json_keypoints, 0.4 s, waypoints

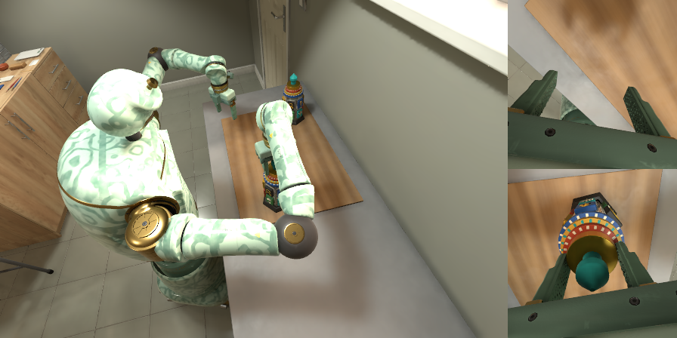R 462 -118 200, 0 1 -100, -100 5 0, 58. L 419 302 151, 0 0 -100, 47 -88 0, 86. Base. Camera 274 -545 787, 16 61 -78, 92 -38 -11
{"right": {"points": [462.5, -119.6, 319.6, 501.3, -119.6, 199.5, 423.4, -116.0, 199.7]}, "left": {"points": [419.7, 301.8, 271.0, 444.4, 255.2, 150.9, 394.5, 348.4, 151.0]}, "base": [0.0, 0.0, 0.000]}

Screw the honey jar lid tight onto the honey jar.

{"right": {"points": [463.5, -117.7, 315.1, 493.7, -129.9, 194.7, 430.9, -103.9, 195.5]}, "left": {"points": [420.7, 301.7, 270.7, 445.3, 255.1, 150.6, 395.4, 348.4, 150.8]}, "base": [-0.1, 0.0, 0.000]}
